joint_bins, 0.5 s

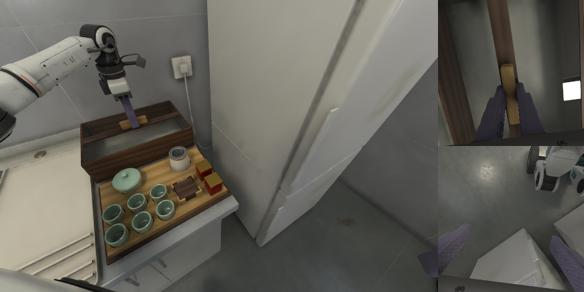R joints 6 110 19 135 121 -93 48, 271 -319 1000, 0 0 -100, 0 100 0, 128. L joints 87 49 -74 59 -99 101 -36, 564 436 913, 0 0 -100, -71 -71 0, 18. Torso joints 299. Base. Camera 151 20 1272, 70 17 -69, 23 -97 0

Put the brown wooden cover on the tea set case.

127 128 128 128 128 129 128 255 155 128 130 139 136 157 141 0 128 128 128 128
